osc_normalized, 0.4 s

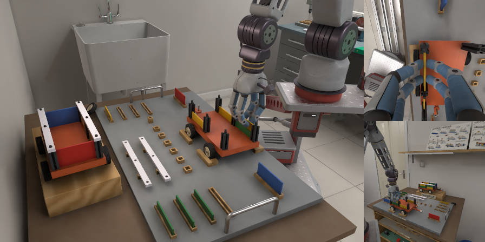R 541 -287 117, 1 -1 -100, 52 -86 2, 2, tips 18 -8 147, 18 10 147, -18 9 147, -18 -8 146. Base. Camera 1342 -412 546, -87 -7 -48, -8 100 1

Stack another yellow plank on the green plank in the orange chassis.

[0.000, 0.000, 0.000, 0.000, 0.000, 0.000, 0.72, 0.000, -0.074, -0.001, 0.000, 0.057, -0.002, 0.000, 0.064, -0.002, 0.000, -0.071, 0.006, 0.000, 0.000, 0.000]
